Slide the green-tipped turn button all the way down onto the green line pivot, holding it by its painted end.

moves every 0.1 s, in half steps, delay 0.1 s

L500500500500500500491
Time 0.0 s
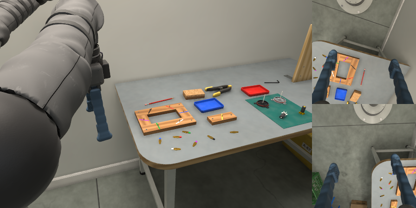C532 R463586362500600500457500590124e469532280 L437578460500600500457500590124e371519510

L517510496501496498500
L543524493502492494478
L576540487506486490500
L600554484508480485477
L613562480509476484500
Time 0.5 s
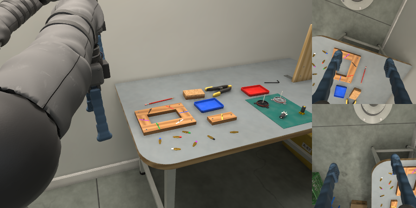C532 R463586362500600500457500590124e469532280 L444582458503600502452500588097e375519509

L620566478510476482487
L623568478510476482500
L625568476511474481487
L626568478511474481500
L626568478513474482487
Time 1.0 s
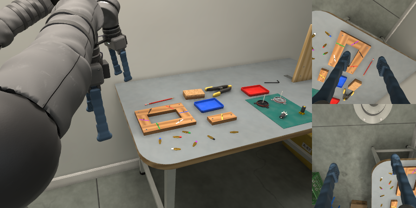C532 R463586362500600500457500590124e469532280 L468595454512599511438499578064e395521502

L625568479513476482500
L623568478515476483487
L623570478515476483500
L623570478515474483488
L622572479516476485500
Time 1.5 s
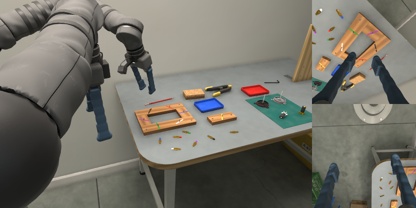C532 R463586362500600500457500590124e469532280 L493609450519596523425499566034e416526489

L621574481515476486490
L616578480515476486500
L613582480515476486493
L607588482516478488500
L602596483515480489497
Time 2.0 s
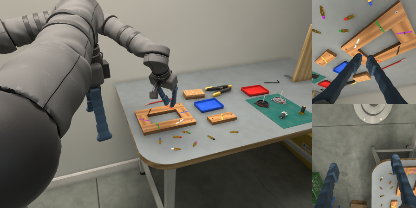C532 R463586362500600500457500590124e469532280 L516624446521591535415499552011e434538468

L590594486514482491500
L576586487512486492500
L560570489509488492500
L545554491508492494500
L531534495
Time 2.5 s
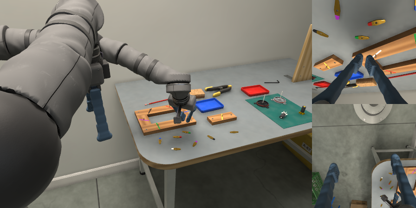C532 R463586362500600500457500590124e469532280 L533641443520587545409499542006e443558441

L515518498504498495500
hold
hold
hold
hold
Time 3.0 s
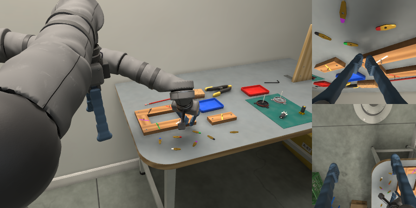C532 R463586362500600500457500590124e469532280 L535645443521586547409500540006e444565431

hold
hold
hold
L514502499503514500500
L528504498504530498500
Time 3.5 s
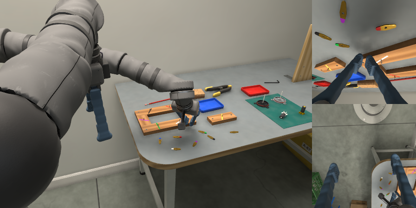C532 R463586362500600500457500590124e469532280 L535645443521586547409500541006e444565431

L544506499504548498500
L552506498504560495500
L558506498505566494500
L559506496505570494500
L559508496505570494500
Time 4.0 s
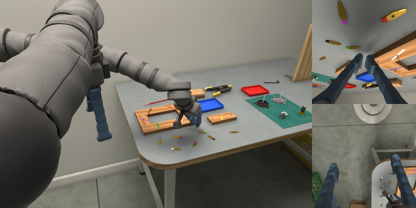C532 R463586362500600500457500590124e469532280 L544646443538584540428500570006e443565436

L559508496504568493500
L551514497502558494500
L541520499500544494500
L525524498500526497500
L514522499
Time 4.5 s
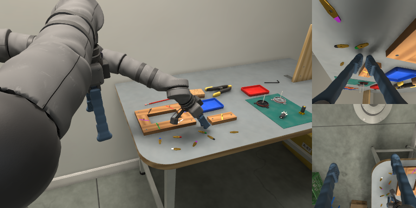C532 R463586362500600500457500590124e469532280 L554648442553582522461500592006e442568442

L506518500
L502512501
L502508501
hold
hold
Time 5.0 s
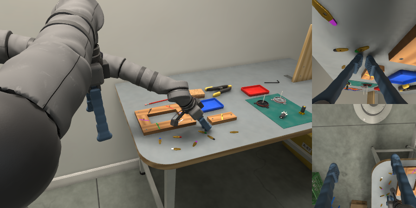C532 R463586362500600500457500590124e469532280 L556651442555581521465500594006e441572439

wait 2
L498502499
L498504499
L497504497
L497506495
L492506491
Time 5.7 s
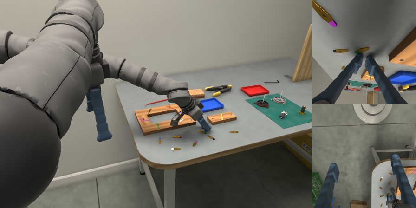C532 R463586362500600500457500590124e469532280 L556652442555581521465500593006e441572438

L488508487499498502500
L480508483498496506500
L474508478496494510500
L470508476495492512500
L469508475494492513500
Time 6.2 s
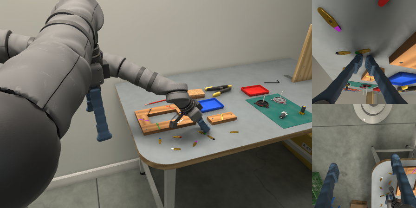C532 R463586362500600500457500590124e469532280 L554652440553582521463500593006e441571440

L467508474494490513500
L466508475494488513500
L466510475494488513500
L464510474492488515500
L464512474492488515500
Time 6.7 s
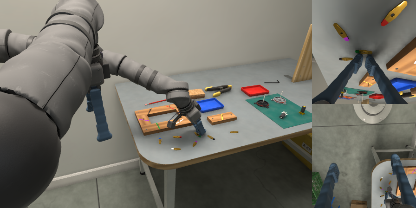C532 R463586362500600500457500590124e469532280 L548652436545587521457500590006e442568440

L464510474491490516500
L466510475492490515500
L470508479494492513500
L473508482494494510500
L479508484495496509497
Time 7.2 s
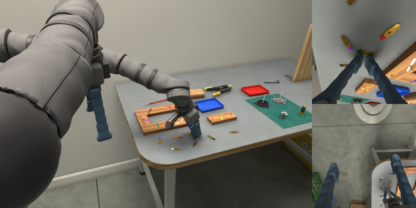C532 R463586362500600500457500590124e469532280 L542652432535591520451500587006e442567439

L484506488
hold
hold
L496504499499500502507
hold
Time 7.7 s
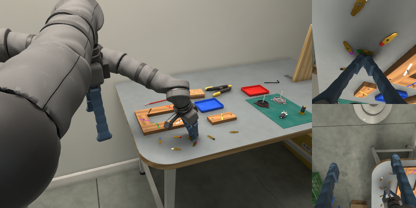C532 R463586362500600500457500590124e469532280 L539653430532593519449500586000e442566440

hold
hold
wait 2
L496506499
L490504494499498504500
L479506487498500506500
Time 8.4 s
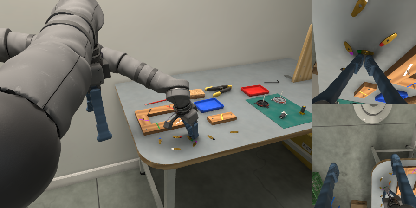C532 R463586362500600500457500590124e469532280 L539653429532593518449500586003e442566440

L470506479496502507500
L464506474496506507500
L461506474495512509500
L459504474495516509500
L457504476494522510500
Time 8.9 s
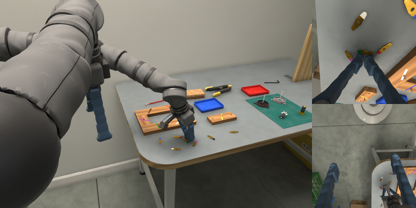C532 R463586362500600500457500590124e469532280 L534653426528595515452500588004e442564444

L456504477496524510500
L456504480496526510500
L455504482495528512500
L455504485495528512500
L455504485496530510500
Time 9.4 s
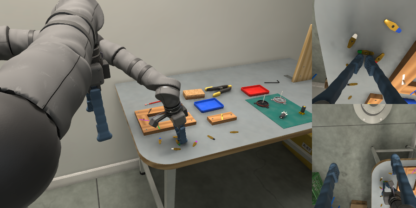C532 R463586362500600500457500590124e469532280 L526653422524597508468500595004e441561452

L455504485498532511500
L458504484499532510500
L462502485499530510500
L468502488498526509500
L475502492499522507500
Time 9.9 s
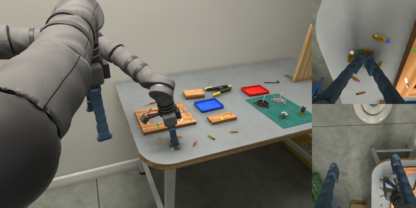C532 R463586362500600500457500590124e469532280 L518653418520598503488500599004e439559458

L486502495499516504500
L493502496
hold
L498502499
hold
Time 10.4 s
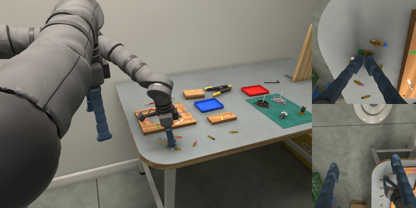C532 R463586362500600500457500590124e469532280 L515653418518598500497500600003e438558459

hold
L501496498
L503490500500496500500
L506484502500480500500
L503482505500460503500
L498486511499436504500
L492492515498420509500
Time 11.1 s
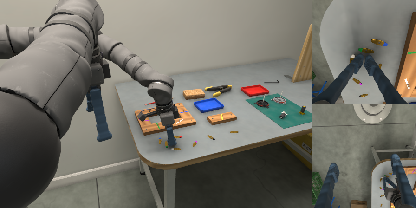C532 R463586362500600500457500590124e469532280 L515651418517599502489500599004e439557459

L489496519496412507500
L486498519495408509495
L486500519495408509500
L486500519492408509500
L487500518492408506500
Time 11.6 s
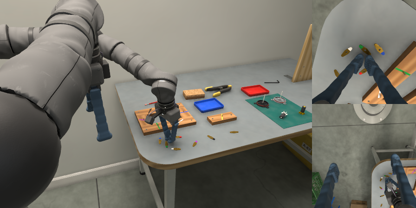C532 R463586362500600500457500590124e469532280 L513650421509599507435500576004e439557456

L485500517492408506500
L487502518490406505500
L487502518489410504500
L488506516490424502500
L492506512493442502500
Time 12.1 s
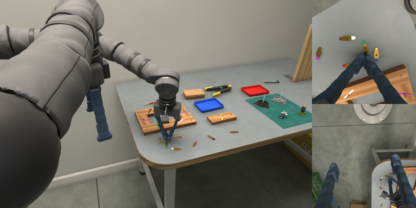C532 R463586362500600500457500590124e469532280 L510651425501600503402500522000e439559458

L495506506497464500500
L497504503
hold
hold
hold
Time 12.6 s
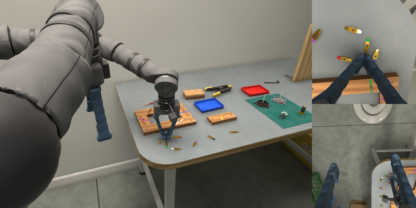C532 R463586362500600500457500590124e469532280 L509652426500600501400500495000e438561460

hold
L499506502
L497512500
L497514500
L498514499
L501508496
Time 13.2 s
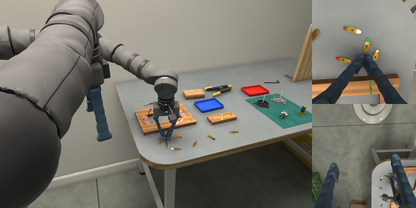C532 R463586362500600500457500590124e469532280 L509653426500600501400500495000e437561460

L501504493
L502502486
L502502480500502500500
L502502473499504502500
L504502469500506500500
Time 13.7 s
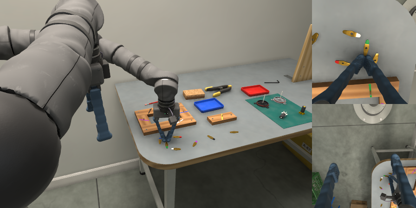C532 R463586362500600500457500590124e469532280 L509654424500600501400500496000e438562459

L505502464500506500500
L503502463
L499502465498496499500
L493502462497488500500
L489502461497480500500
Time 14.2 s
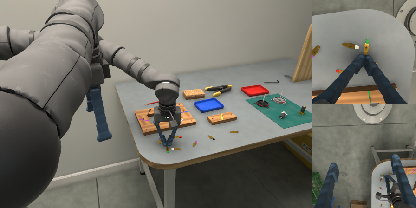C532 R463586362500600500457500590124e469532280 L510654417500600500400500497000e440562454

L489502461500476500500
L491502465500478500500
L492502469500482500500
L496502478
L499502480
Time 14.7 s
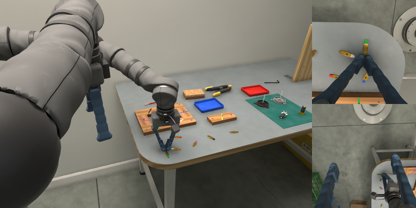C532 R463586363500600500457500590124e469532280 L508654411500600500401500483000e440562452

hold
L502502494
hold
hold
hold
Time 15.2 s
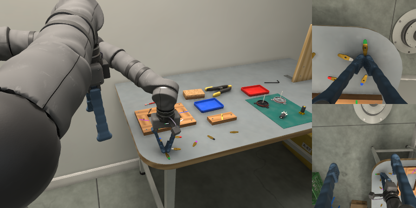C532 R463586362500600500457500590124e469532280 L508654409500600500402500482000e441563451

hold
hold
L502502494500484500500
L503502487500472500500
L507502480
L511502475500492500500
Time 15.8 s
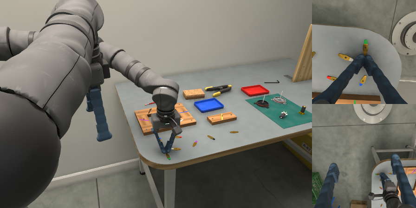C532 R463586362500600500457500590124e469532280 L508654408500600500403500476000e441563450

L515502473500506500500
L517502472500512500500
L515502476500512500500
L511502478500510500500
L509502481
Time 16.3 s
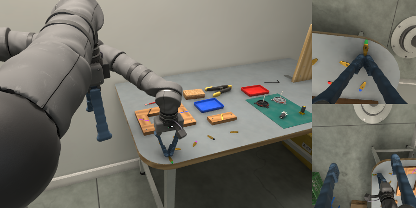C532 R463586362500600500457500590124e469532280 L510654403500600500403500475000e442564444

L506502487
L505502488
hold
hold
hold
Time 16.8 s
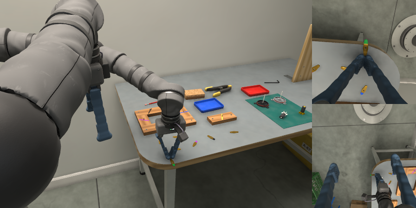C532 R463586362500600500457500590124e469532280 L512654400500600500402500478000e443564440

hold
hold
hold
hold
hold
L499496504
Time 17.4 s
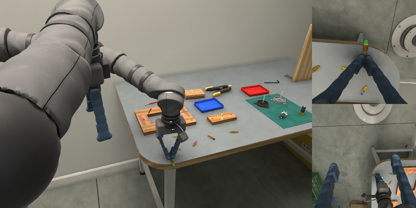C532 R463586362500600500457500590124e469532280 L512654400500600500402500478000e443564440

L499488504
L501484496494500498500
L506482484487498497510
L508488473476498495507
L510494464467496492509
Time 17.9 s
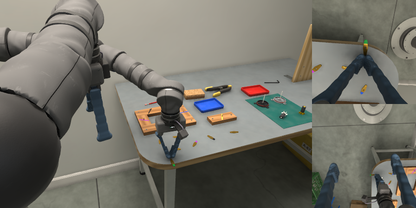C532 R463586362500600500457500590124e469532280 L512652399501600496402500478000e443563442

L512498462460496491500
L512498462457494489511e475548555
L512498462455494487500
L512498465455494487507
L512498468460494488500
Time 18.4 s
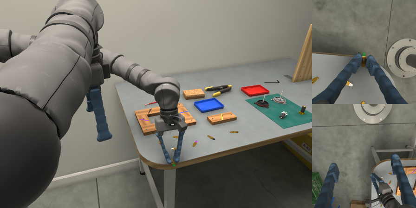C532 R463586362500600500457500590124e469532280 L514651391508595470403500475013e439570451

L509500471465494491500
L507504480477496493500
L504512490486498495500
L501514496
L500516500
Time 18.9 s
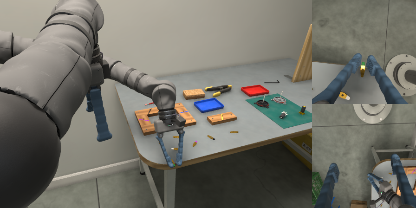C532 R463586362500600500457500590124e469532280 L516652387514587453404500472013e435578457

L500510500
hold
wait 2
L500500500500500500487
hold
hold
